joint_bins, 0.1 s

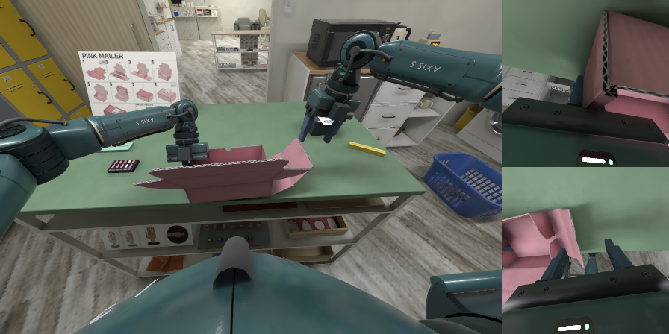R joints 105 48 -97 93 -72 88 40, 489 -218 1007, -1 17 -99, 7 -98 -17, 70. L joints 86 26 -97 70 -66 104 48, 445 147 887, -55 -1 -83, 3 -100 0, 9. Torso joints 356. Base. Head -4 45. Camera 109 -6 1286, 70 -5 -71, -7 -100 0

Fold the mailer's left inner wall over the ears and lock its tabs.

120 135 128 127 127 121 119 162 128 128 128 128 128 128 128 0 128 128 128 128 128 128
